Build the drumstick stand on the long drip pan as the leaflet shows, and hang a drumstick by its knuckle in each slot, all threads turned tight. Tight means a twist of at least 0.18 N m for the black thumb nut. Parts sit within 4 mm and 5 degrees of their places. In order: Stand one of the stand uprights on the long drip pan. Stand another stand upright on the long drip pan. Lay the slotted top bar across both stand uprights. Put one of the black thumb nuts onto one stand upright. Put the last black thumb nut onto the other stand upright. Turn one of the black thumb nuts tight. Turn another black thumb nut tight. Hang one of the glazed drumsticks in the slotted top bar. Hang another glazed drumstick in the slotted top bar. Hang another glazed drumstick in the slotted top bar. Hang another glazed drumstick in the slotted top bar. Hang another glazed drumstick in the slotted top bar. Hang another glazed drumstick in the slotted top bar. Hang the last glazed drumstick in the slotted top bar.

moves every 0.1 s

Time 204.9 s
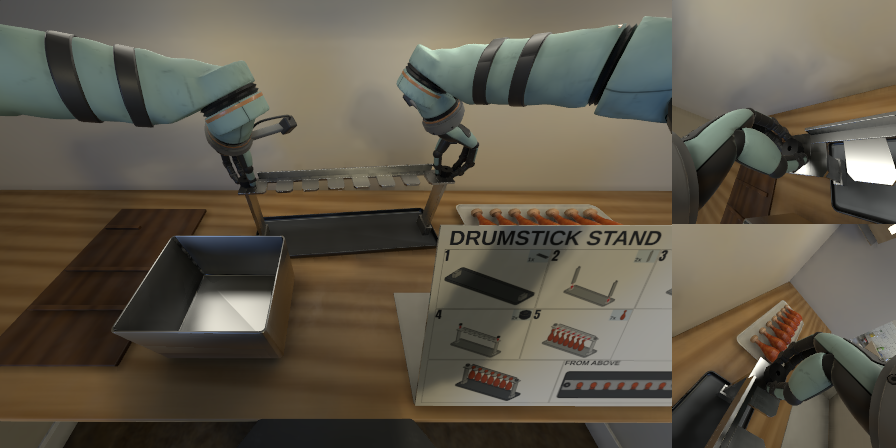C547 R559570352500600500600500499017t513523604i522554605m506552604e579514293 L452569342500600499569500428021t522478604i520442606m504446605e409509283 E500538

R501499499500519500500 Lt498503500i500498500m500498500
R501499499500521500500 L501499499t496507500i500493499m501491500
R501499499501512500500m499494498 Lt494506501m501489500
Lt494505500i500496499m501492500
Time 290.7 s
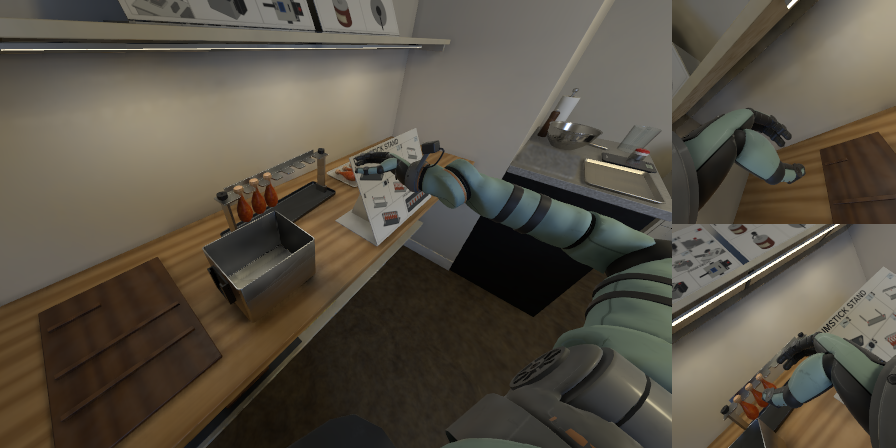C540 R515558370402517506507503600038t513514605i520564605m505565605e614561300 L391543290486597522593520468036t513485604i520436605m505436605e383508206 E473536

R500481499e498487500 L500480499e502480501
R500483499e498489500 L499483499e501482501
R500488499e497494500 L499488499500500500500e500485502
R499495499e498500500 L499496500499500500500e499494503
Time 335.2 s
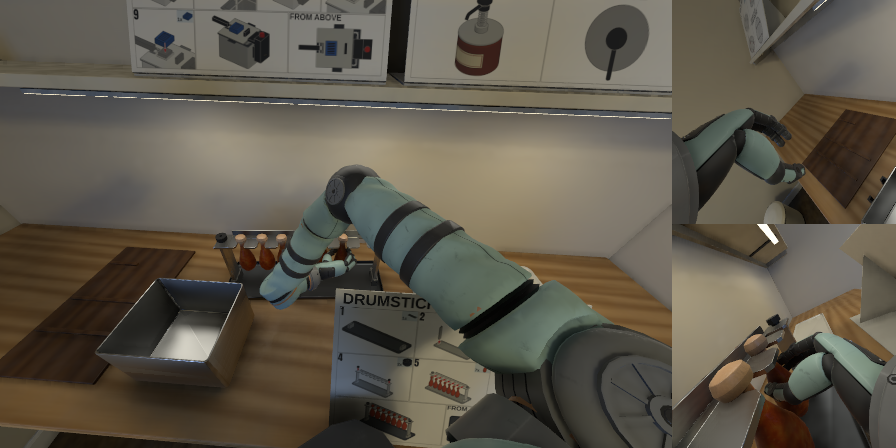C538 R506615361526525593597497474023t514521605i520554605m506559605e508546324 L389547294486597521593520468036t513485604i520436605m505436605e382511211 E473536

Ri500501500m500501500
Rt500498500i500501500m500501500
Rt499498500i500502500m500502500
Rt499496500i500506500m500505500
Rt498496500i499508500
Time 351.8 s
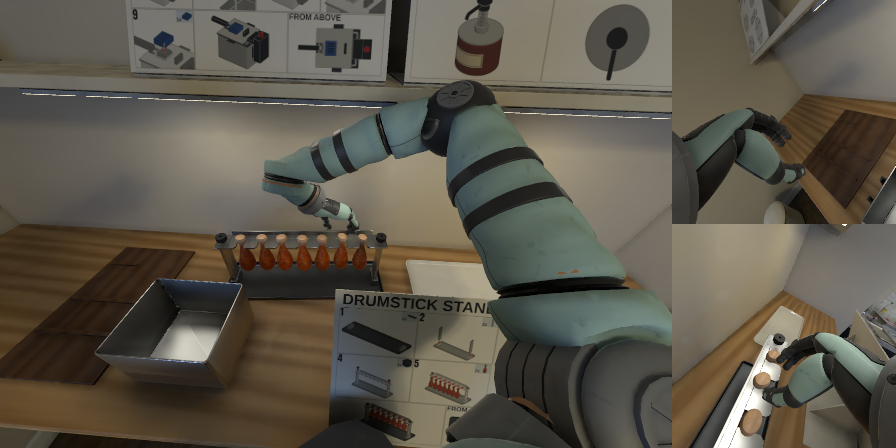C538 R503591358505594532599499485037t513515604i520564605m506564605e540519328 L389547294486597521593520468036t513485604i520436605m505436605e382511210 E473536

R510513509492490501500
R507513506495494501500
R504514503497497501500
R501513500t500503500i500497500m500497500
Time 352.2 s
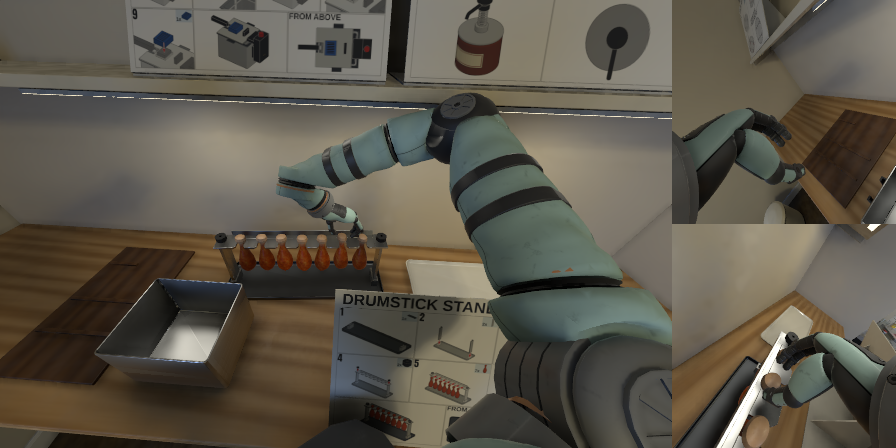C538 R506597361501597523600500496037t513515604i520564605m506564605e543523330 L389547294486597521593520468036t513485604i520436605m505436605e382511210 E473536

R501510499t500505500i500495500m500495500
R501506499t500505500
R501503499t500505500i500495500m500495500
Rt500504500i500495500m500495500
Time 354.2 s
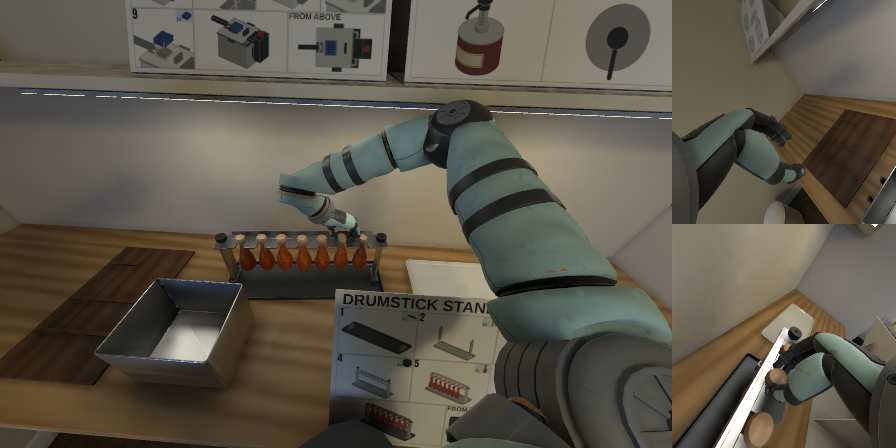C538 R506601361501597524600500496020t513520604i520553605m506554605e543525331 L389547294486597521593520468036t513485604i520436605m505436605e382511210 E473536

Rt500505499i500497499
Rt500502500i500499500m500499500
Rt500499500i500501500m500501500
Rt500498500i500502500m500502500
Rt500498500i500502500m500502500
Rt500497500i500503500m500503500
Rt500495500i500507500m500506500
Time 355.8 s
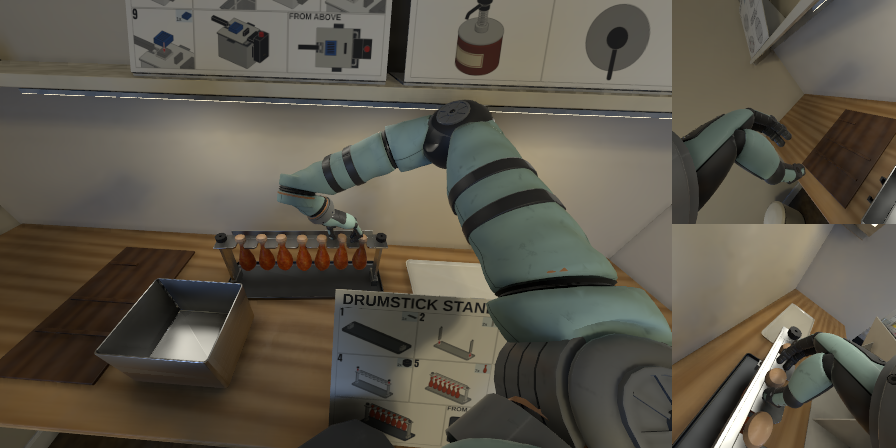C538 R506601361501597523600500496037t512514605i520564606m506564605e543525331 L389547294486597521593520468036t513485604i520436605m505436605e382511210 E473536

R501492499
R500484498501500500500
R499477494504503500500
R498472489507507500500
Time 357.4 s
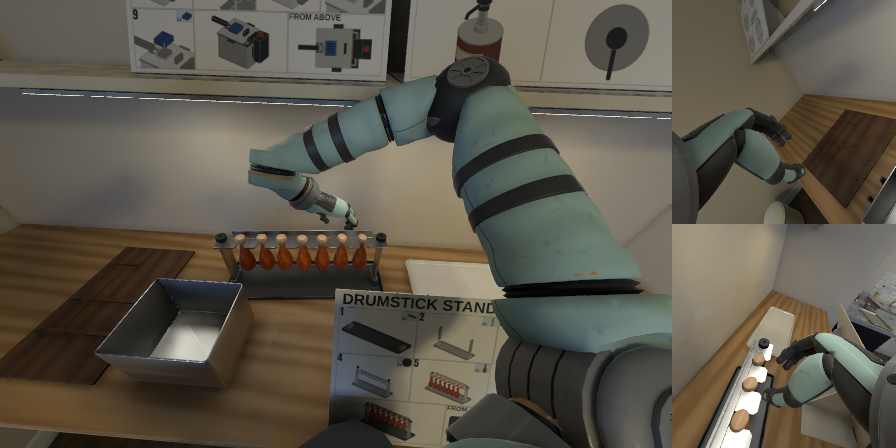C538 R501582352508591541597502476037t512514605i520564606m506564605e539514325 L389547294486597521593520468036t513485604i520436605m505436605e382511211 E473536

R485520515490489500500
R484522515490488500500
R485522513490489501500
R490520509493492501500
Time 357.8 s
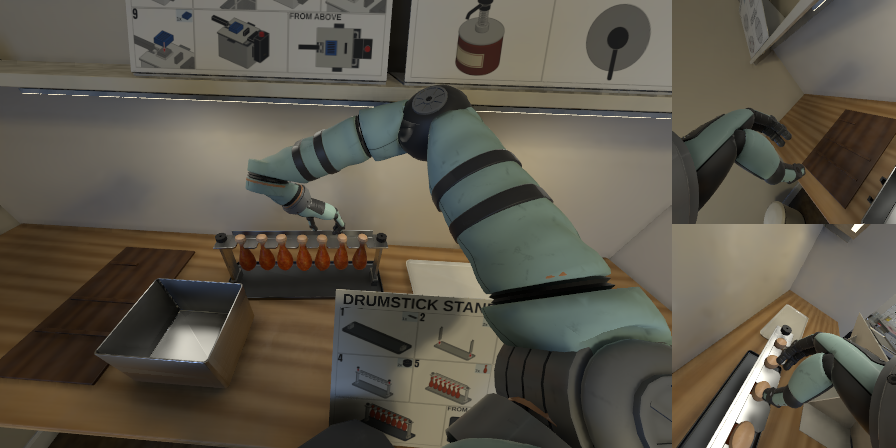C538 R494593359503597526600499493037t512514605i520564606m506564605e533521327 L389547294486597521593520468036t513485604i520436605m505436605e382511210 E473536

R495518505496495501500
R498516502
R500513500t500504500i500496500m500498500
R501508499t500506500i500494500m500495500
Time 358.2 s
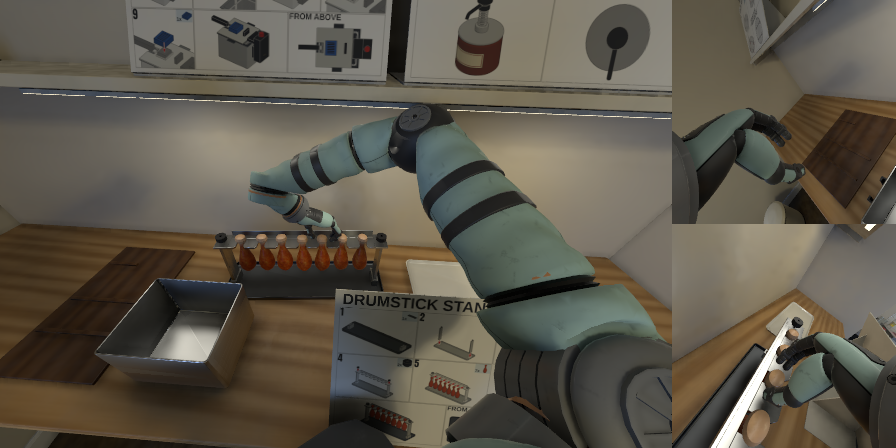C538 R492600360501597524600500496034t513516605i520562606m506563605e530526329 L389547294486597521593520468036t513485604i520436605m505436605e382511210 E473536

R501503499t500506500i500494500
Rt500505500i500494500m500495500
Rt500505500i500494500m500495500
R502499499t500499500i500494500m500495500
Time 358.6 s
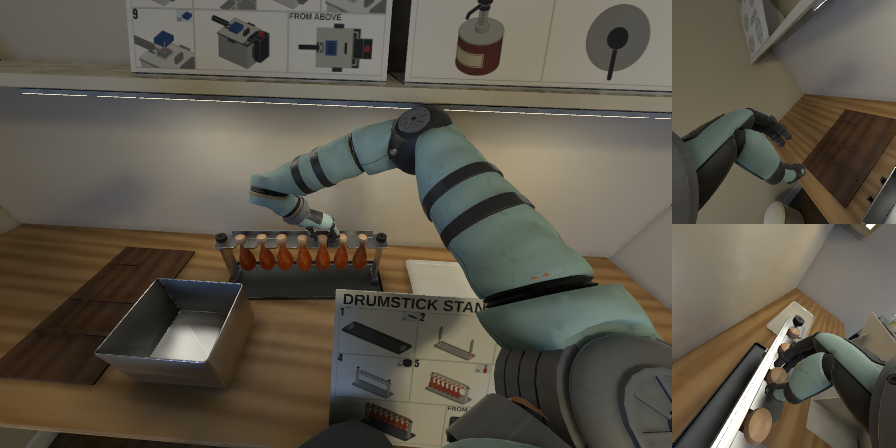C538 R492601360501597524600500496023t513521605i520556606m506558605e530527329 L389547294486597521593520468036t513485604i520436605m505436605e382511210 E473536

Ri500493500m500495500
Rt500502499i500498499m499500500
Rt501509498i499498498m500500499
Rt501513497i499498498m500499499
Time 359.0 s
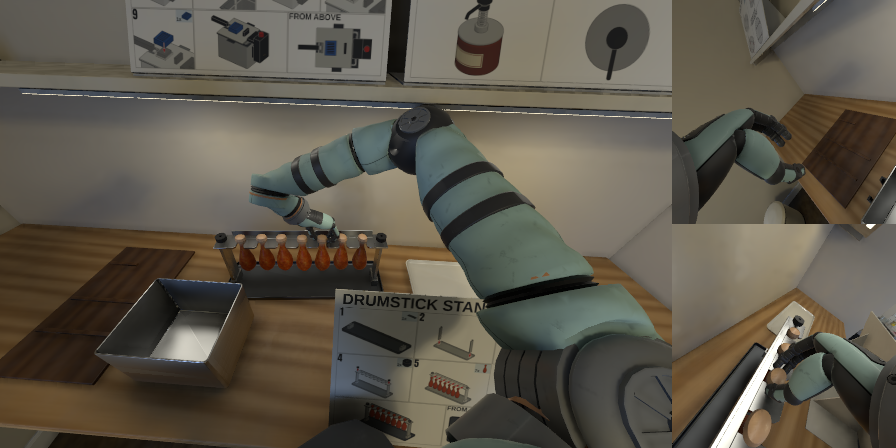C538 R493601360501597524600500496021t513521604i520554605m505556605e530527329 L389547294486597521593520468036t513485604i520436605m505436605e382511210 E473536

Rt501511498i499497499
Rt501508498i499495499m500497499
Rm500496499
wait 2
R501498500
R501498501
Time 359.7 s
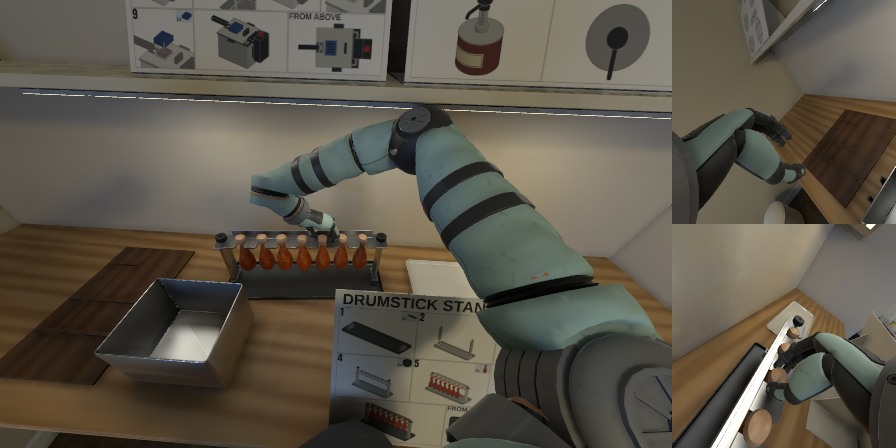C538 R493601360501597524600500496019t513523604i520554605m506556605e530527329 L389547294486597521593520468036t513485604i520436605m505436605e382511210 E473536

R501498501
R501499501
hold
Rt500506499i500497499m500498499
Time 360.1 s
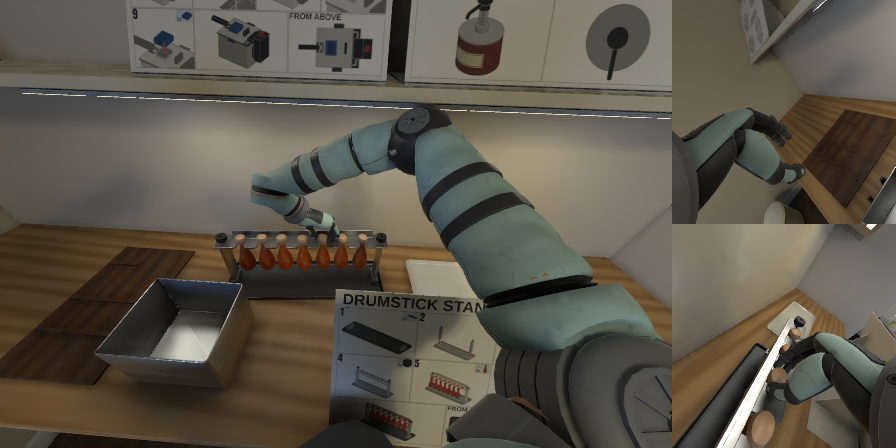C538 R493601360501597524600500496020t513522604i520554605m506556605e530527329 L389547294486597521593520468036t513485604i520436605m505436605e382511210 E473536

Rt500502500i500499500m500499500
Rt500499500i500501500m500501500
Rt500499500i500502500m500501500
Rt500498500i500502500m500502500
Rt500498500i500503500m500503500
Rt500494500i500507500m500506500
Rt500494500i500508500m500506500
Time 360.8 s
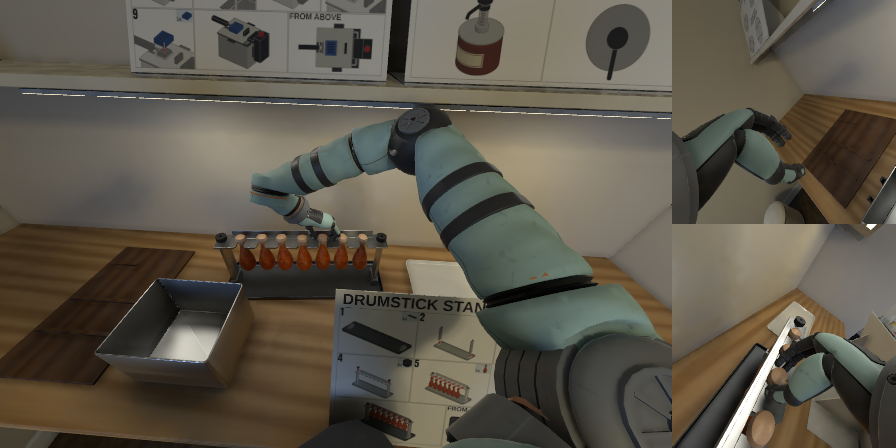C538 R493601360501597524600500496030t512518604i520560605m506561605e530527329 L389547294486597521593520468036t513485604i520436605m505436605e382511210 E473536

hold
Rt500498500
hold
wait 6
R502494499
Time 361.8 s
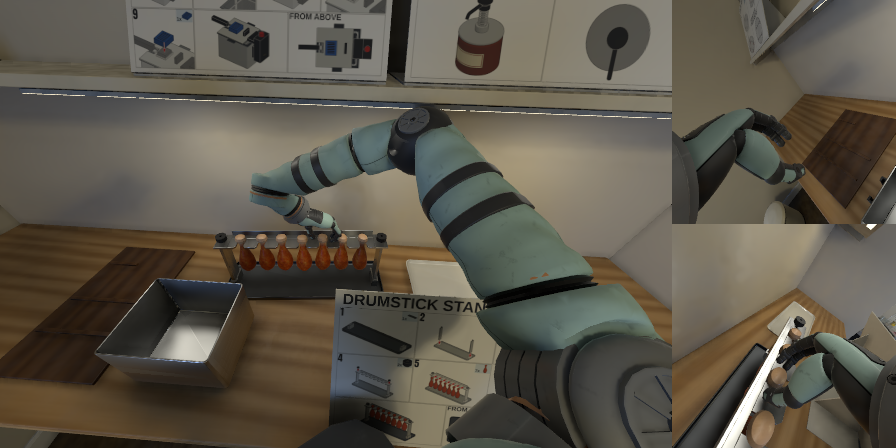C538 R493601360501597524600500496037t512515604i520564605m506564605e530527329 L389547294486597521593520468036t513485604i520436605m505436605e382511210 E473536

R501488499
R498482499
R492479499
R481485498
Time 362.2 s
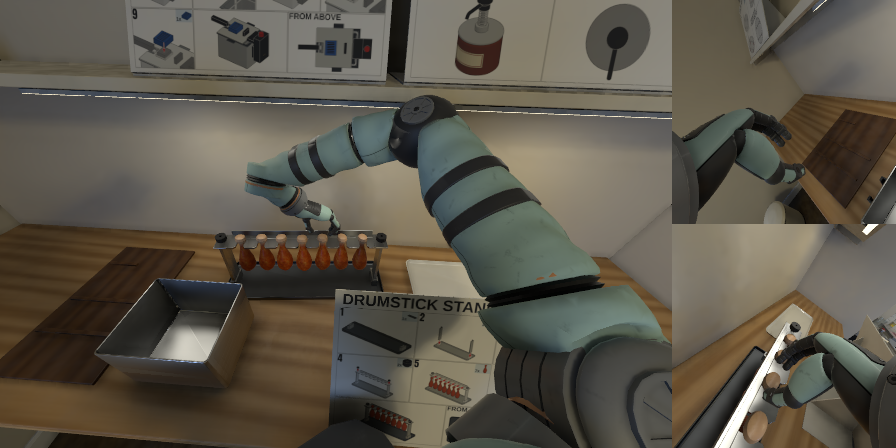C538 R491594360501597524600500496037t512515604i520564605m506564605e529523327 L389547294486597521593520468036t513485604i520436605m505436605e382511210 E473536

R472494497
R474502497
R481508497
R491513498
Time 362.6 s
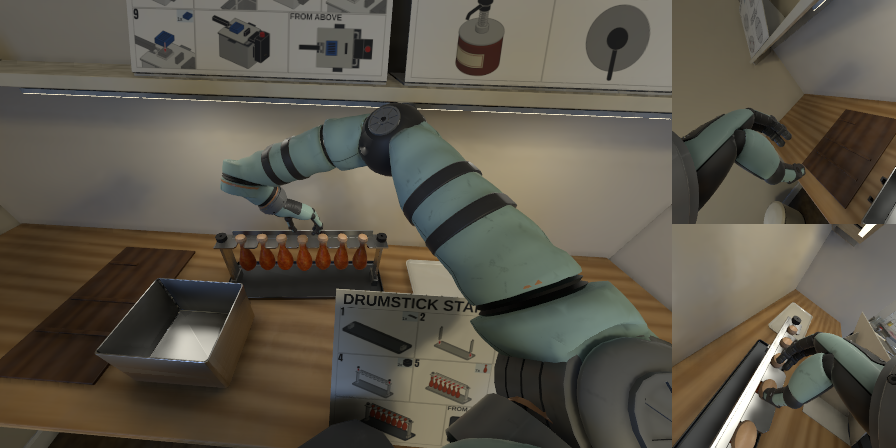C538 R480595359502597524600499496037t512515604i520564605m506564605e519526325 L389547294487597521593520468036t513485604i520436605m505436605e382511210 E473536

R500515499t500503500i500497500m500497500
R503512499t500505500i500495500m500495500
R502507499t500505500i500494500e500511504
Rt500505500i500494500m500495500e501508503
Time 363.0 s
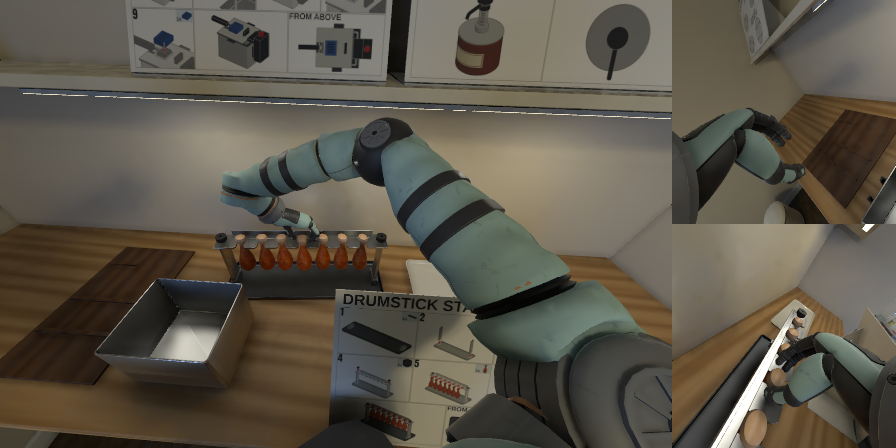C538 R479601359501597524600500496029t512518604i520560606m506560605e518531326 L389547294486597521593520468036t513485604i520436605m505436605e382511210 E473536

Rt500504500i500494500m500495500
Rt500504500i500494500m500495500
Rt500499500i500494500m500495500
R502499499i500494500m499500500
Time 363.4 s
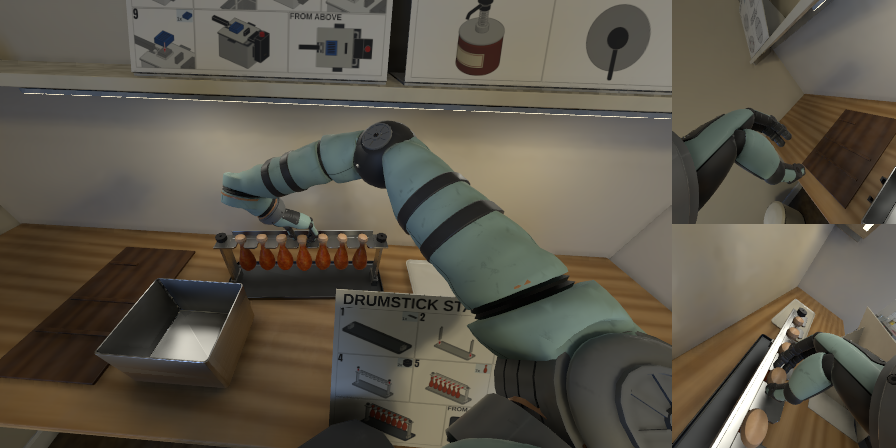C538 R479601359501597524600500496021t513521605i520554606m506556606e518531326 L389547294486597521593520468036t513485604i520436605m505436605e382511210 E473536

Rt500503499i500498499m500499499
Rt501509498i499499499m500498499
R501499500m500497499
Rt501506499m500498499
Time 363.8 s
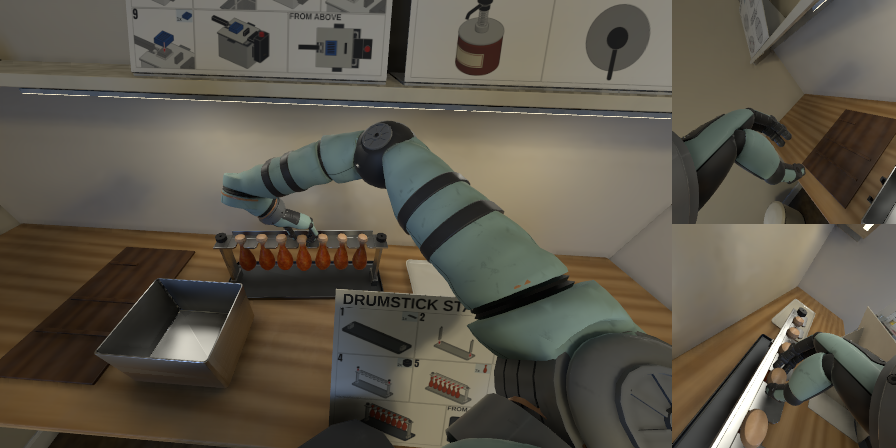C538 R479601359501597524600500496020t513522604i520553605m506555605e518531326 L389547294486597521593520468036t513485604i520436605m505436605e382511210 E473536

Rt500506499i500497499m500497499
Rt500505499
hold
hold
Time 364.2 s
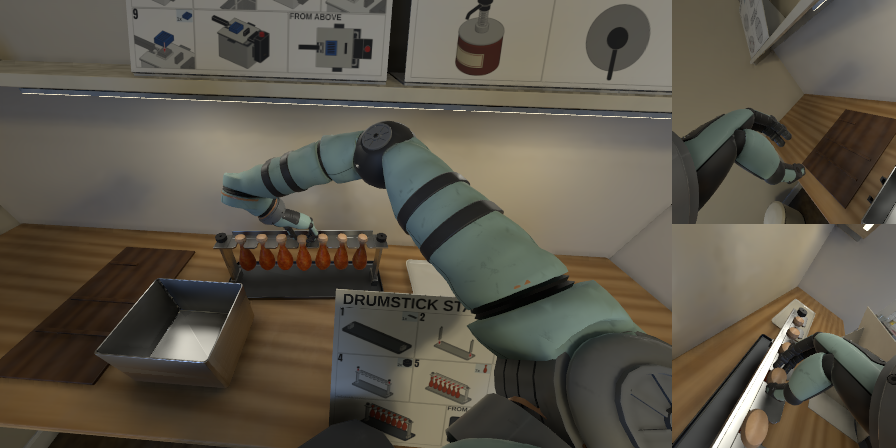C538 R479601359501597524600500496020t513522604i520553605m506555605e518531326 L389547294486597521593520468036t513485604i520436605m505436605e382511210 E473536

R502498500
hold
R501498501
R501499501
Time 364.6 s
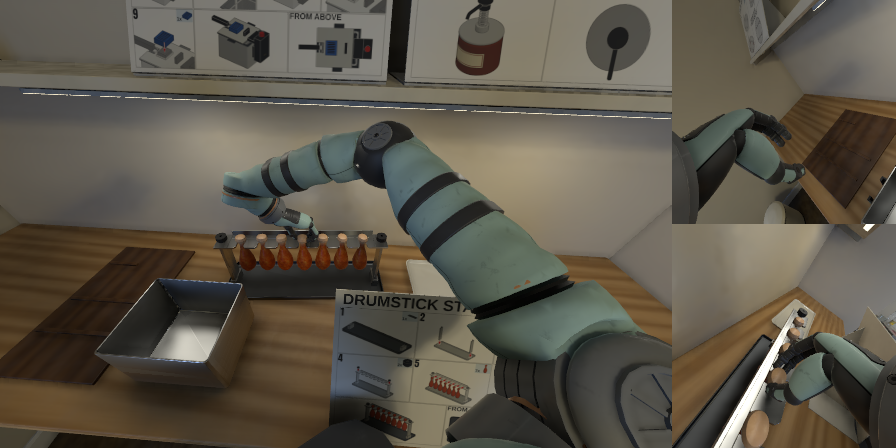C538 R479601360501597524600500496020t513522604i520553605m506555605e518531326 L389547294486597521593520468036t513485604i520436605m505436605e382511210 E473536

R502499500
R502499500t500504499i499499499m500498499
Rt500501500i500499500m500499500
Rt500499500i500501500m500501500
Rt500499500i500501500m500502500
Rt500498500i500502500m500502500
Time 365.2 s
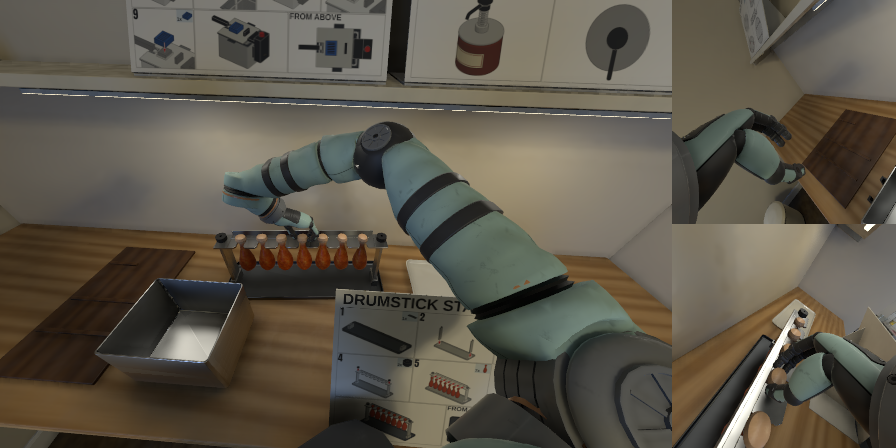C538 R479601360501597524600500496023t513520604i520554605m506557605e518531326 L389547294486597521593520468036t513485604i520436605m505436605e382511210 E473536

Rt500498500i500503500m500503500
Rt500494500i500507500m500506500
Ri500509500m500507500
Rt500496500m500507500
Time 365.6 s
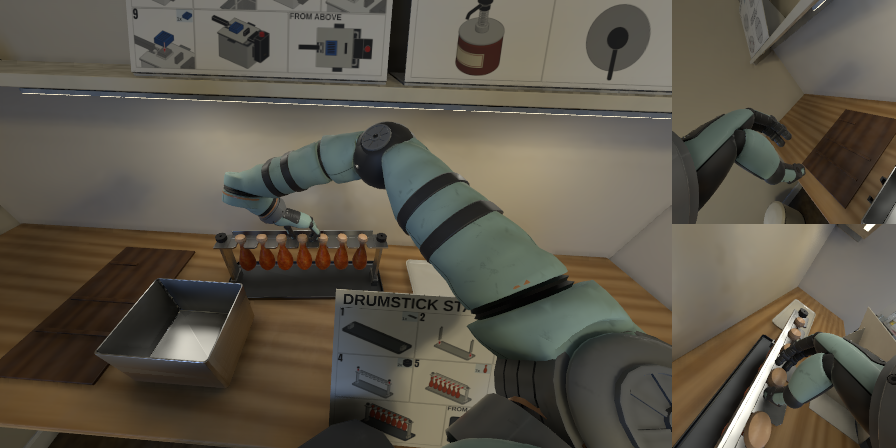C538 R479601360501597524600500496032t512516604i520560605m506562605e518531326 L389547294486597521593520468036t513485604i520436605m505436605e382511210 E473536

hold
Rm500501500
hold
hold
R501492499
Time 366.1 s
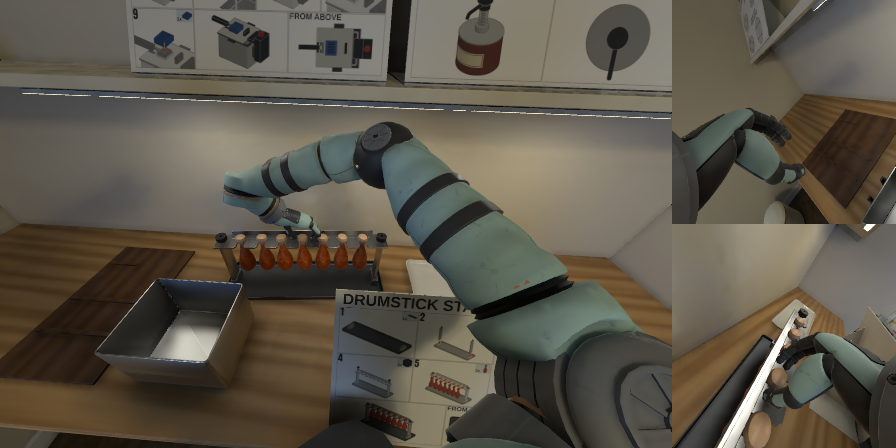C538 R479601360501597524600500496038t512514604i520564605m506565605e518531326 L389547294486597521593520468036t513485604i520436605m505436605e382511210 E473536

R502485498
R503476494503502500500
R505469489506506500500
R507464482510510500500
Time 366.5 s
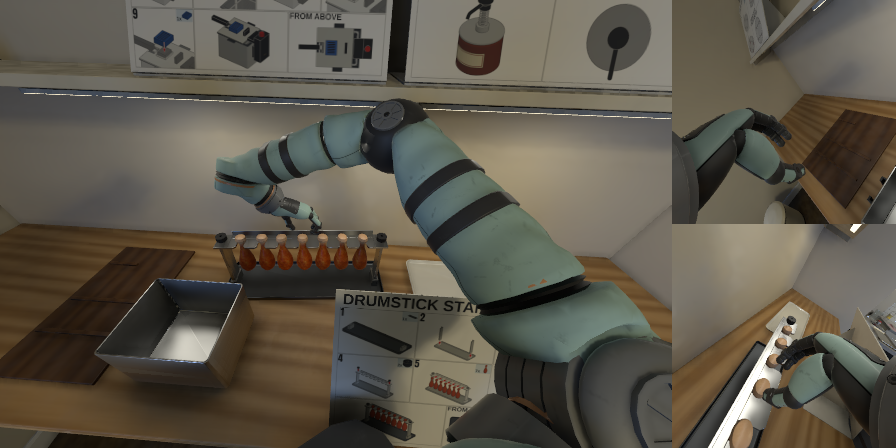C538 R480591358502596528600500492037t512514604i520564605m506565605e520524324 L389547294486597521593520468036t513485604i520436605m505436605e382510210 E473536

R509463478512512499500
R508467479511512499500
R507472483509510500500
R505481488506507499500
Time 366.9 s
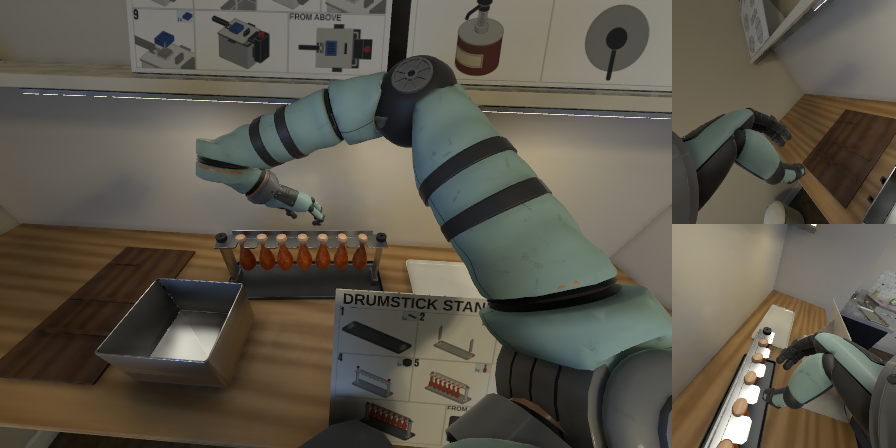C538 R484576350508589544597503475037t512514604i520564605m506565605e523514320 L389547294486597521593520468036t513485604i520436605m505436605e382511211 E473536

R503490494503504499500
R502496498
hold
hold
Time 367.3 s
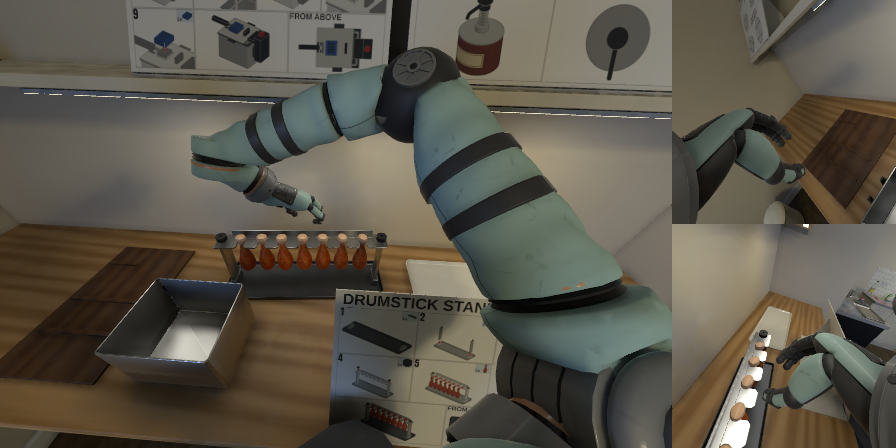C538 R484575349510589545596503473037t512514604i520564605m506565605e522512319 L389547294486597521593520468036t513485604i520436605m505436605e382511210 E473536

hold
hold
hold
hold
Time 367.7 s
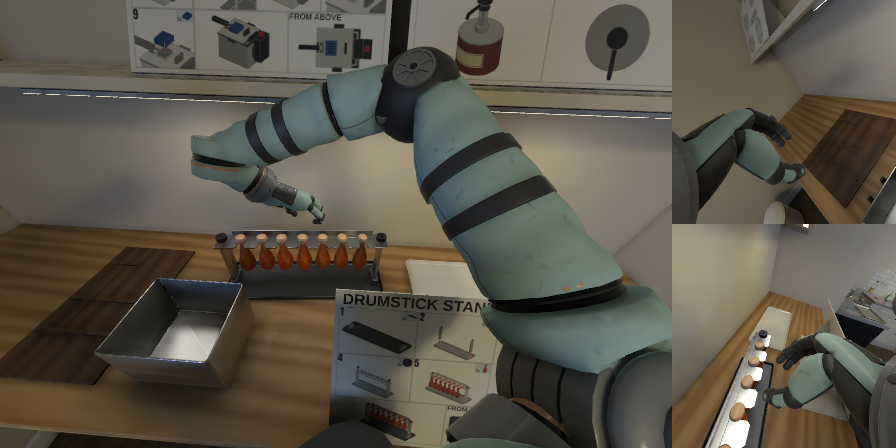C538 R484575349510589545596503473037t512514604i520564605m506565605e522512319 L389547294486597521593520468036t513485604i520436605m505436605e382511210 E473536

hold
hold
hold
hold
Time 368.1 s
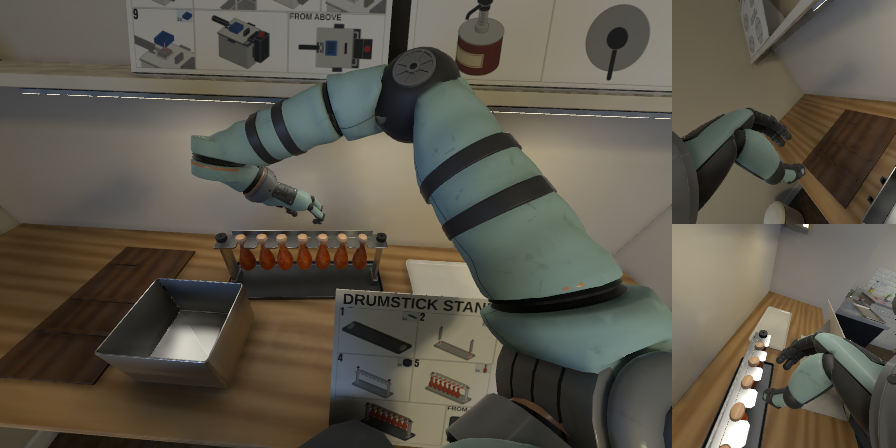C538 R484575349510589545596503473037t512514604i520564605m506565605e522512319 L389547294486597521593520468036t513485604i520436605m505436605e382511210 E473536

done
